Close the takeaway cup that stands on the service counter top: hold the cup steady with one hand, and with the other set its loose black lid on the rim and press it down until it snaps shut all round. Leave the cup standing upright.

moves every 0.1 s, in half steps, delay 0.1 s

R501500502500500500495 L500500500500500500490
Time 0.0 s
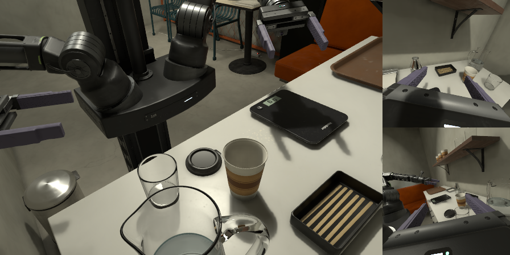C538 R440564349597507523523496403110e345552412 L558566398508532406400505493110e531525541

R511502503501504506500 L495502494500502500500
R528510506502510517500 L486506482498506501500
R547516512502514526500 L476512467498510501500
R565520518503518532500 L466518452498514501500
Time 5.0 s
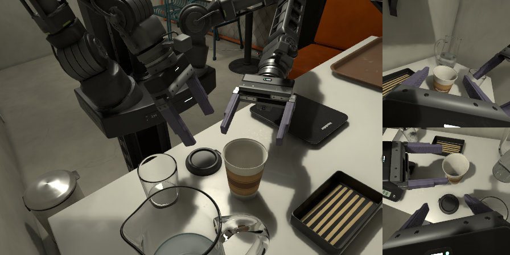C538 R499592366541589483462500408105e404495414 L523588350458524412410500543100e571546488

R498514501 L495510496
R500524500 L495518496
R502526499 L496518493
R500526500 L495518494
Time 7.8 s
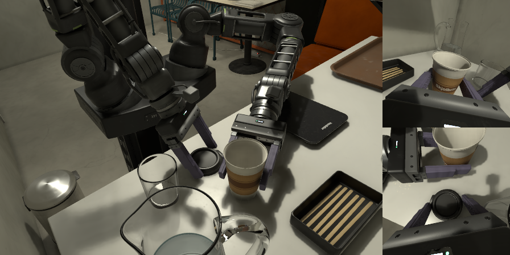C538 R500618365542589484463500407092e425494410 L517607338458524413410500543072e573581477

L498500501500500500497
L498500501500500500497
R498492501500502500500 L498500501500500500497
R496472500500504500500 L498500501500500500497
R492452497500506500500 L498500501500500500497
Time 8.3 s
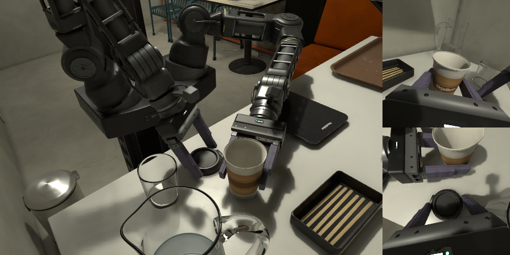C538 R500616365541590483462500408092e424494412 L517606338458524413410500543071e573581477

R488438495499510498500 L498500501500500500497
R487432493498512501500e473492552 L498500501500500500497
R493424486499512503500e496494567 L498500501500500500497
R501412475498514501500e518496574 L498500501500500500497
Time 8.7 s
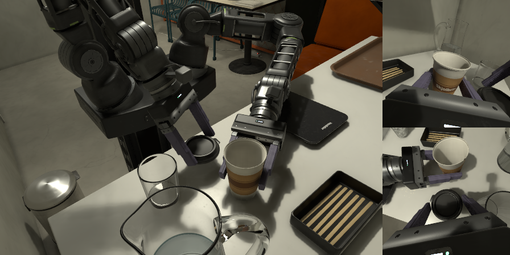C538 R498602363540589480455500411092e418492423 L517606338458524413410500543070e573581477

R516414465500514500500e535500556 L498500501500500500497
R533426454500514500500e558504531 L499500503500500500497
R550448445500516500500e578508507 L498500501502500499497
R565468442500516500500e597514495 L498500501502500499497
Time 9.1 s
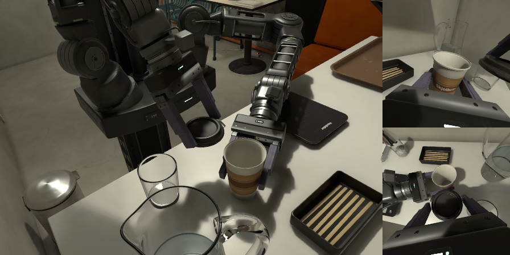C538 R503585354537589475445500416092e430493431 L517606338458524413410500543070e573581476

R566488448500512500500e594520490 L498500501500500500497
R559502461499510498500e575522484 L498500501500500500497
R543512474499508498500e552518487 L498500501500500500497
R527518486497506499500e534514492
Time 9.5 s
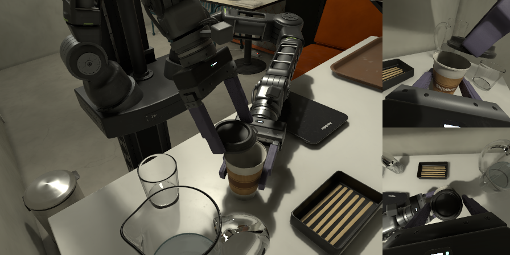C538 R517584343534590473437500422092e448498428 L517606338458524413410500543070e573580477

R515514494497504499500
R504504498499502498500
R498500501 L498500501500500500497
hold
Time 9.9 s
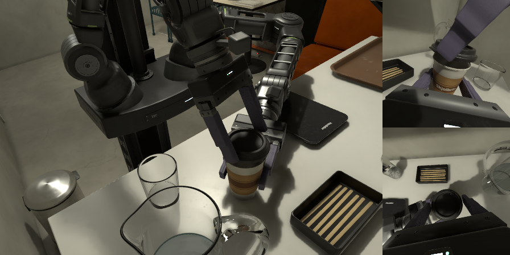C538 R520586342534590471435500424092e450499427 L517606338458524413410500543070e573580477

hold
R498504501 L498500501500500500497
R496512500
R496514500
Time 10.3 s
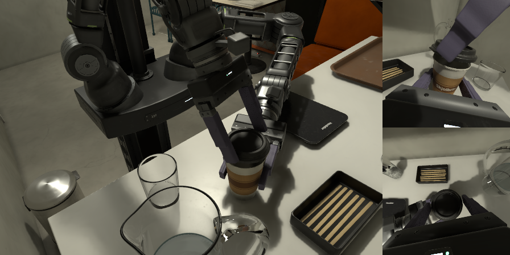C538 R520587342534589471436500424092e450499427 L517606338458524413410500544070e573580476

R498512501
R498510501
R498508501 L498500501500498500497
R498504501
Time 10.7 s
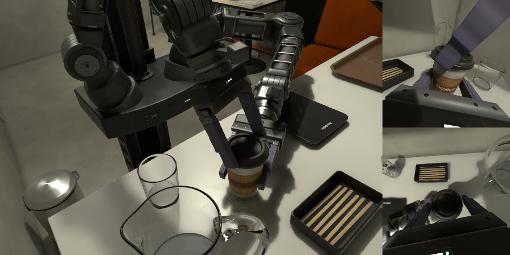C538 R520590342534589471435500424092e451499426 L517606338458524413410500543070e573582477

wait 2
R498500501500500500508
hold
L498500501500500500497
hold
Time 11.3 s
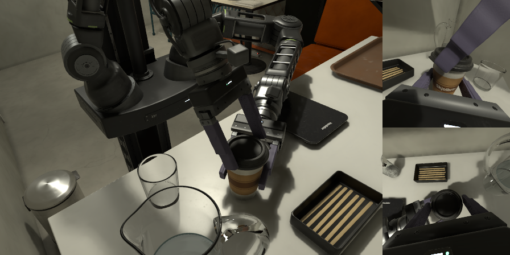C538 R520591342534589471435500424096e451499426 L517606338458524412410500543069e573583477

hold
hold
R498494501
R502482499
R503472496500500500468
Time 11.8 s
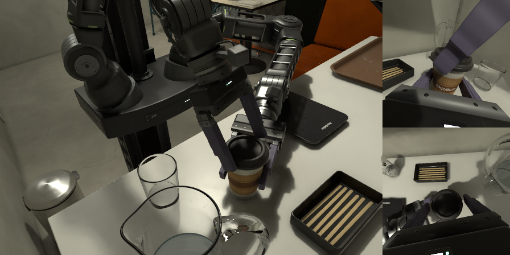C538 R520590342534589471435500424100e451499427 L517606338458524412410500543069e573583477

R503476496
R502484499
R500492500
hold
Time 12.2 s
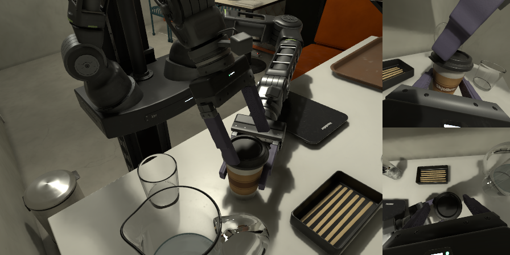C538 R521586341534590471435500424089e451499427 L517606338458524412410500543069e573583477

hold
R498498501499500498488
hold
R498500501
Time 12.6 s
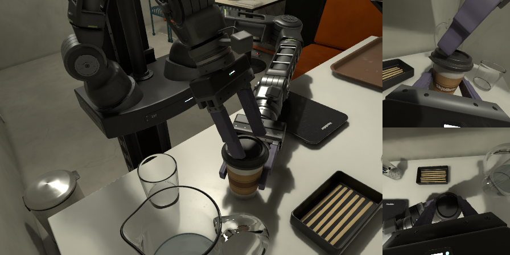C538 R521586341534589471435500424063e451499427 L517606338458524412410500543069e573582477

R498506501
R496512502
R498514501
R496518502
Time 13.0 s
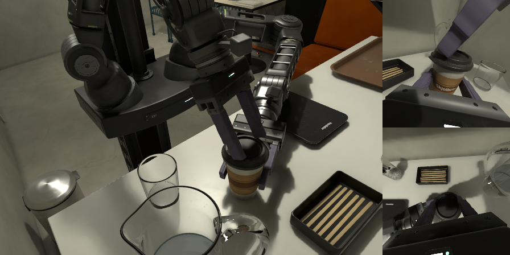C538 R521587341535589470435500424063e451499427 L517606338458524412410500543069e573582477

R496524502
R496526502
R496526502
hold
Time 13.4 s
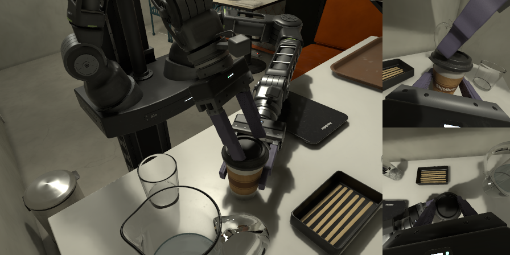C538 R521587341536588470435500424063e451499427 L517606338458524412410500543070e573582477

hold
L499500498
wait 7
R495512503 L499500498500500500540
R492498506502500504540
R481478516502500504540
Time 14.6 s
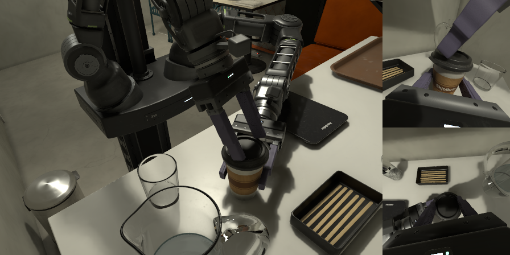C538 R521587341535589470435500424063e451499427 L517607338458524412410499543070e573582477

R470460524501500502540
R462458531500500500540e468488539
R459464534500500500540e471492544 L497496504
R456470536500500500535e465492541 L505494518e505462511
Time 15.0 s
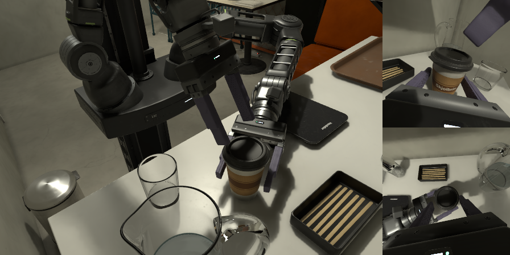C538 R514578348534589471436500424084e444497436 L517607338458524412410500543096e573582477

R454476537 L510488533e511418521
R453480540e479498520 L519482551e506376529
R454482537e462500540 L528478562e495366539
R460486532 L533472564e485382546
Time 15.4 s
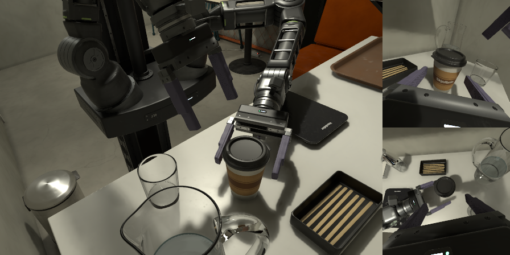C538 R504574356535589471436500424110e434496445 L522603348459524412409500543109e574559484

R472492524 L526468563e481412550
R486496512 L519472551e483444542
L511478535e487464531
R497500499 L504486516500502500500e493480517
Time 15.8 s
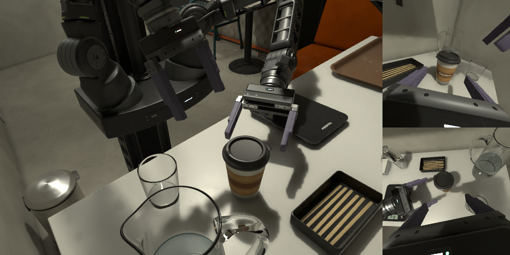C538 R500573359534589471436500424110e431496448 L527597359459524412410499543109e571545494

hold
hold
L498500501
hold
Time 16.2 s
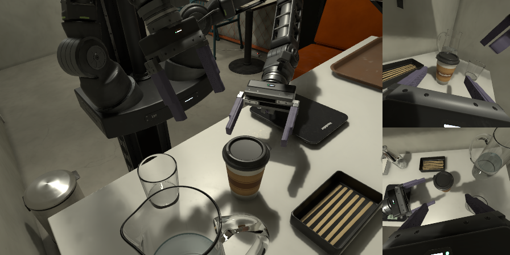C538 R500573359534589471435500424110e431496448 L527597360458524413410499543109e570544494

hold
hold
hold
hold
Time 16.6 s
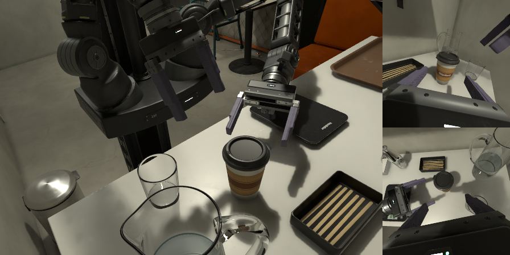C538 R500573359534589471436500424110e431496448 L527597360458524413410499543109e570544494

hold
hold
hold
hold
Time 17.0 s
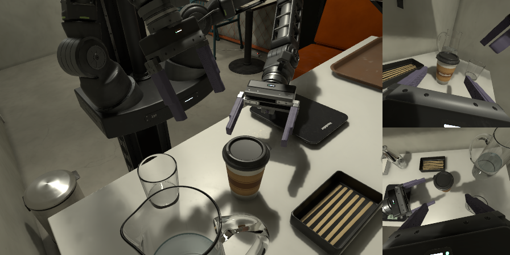C538 R500573359534589471436500424110e431496448 L527597360458524413410499543109e570544494

done
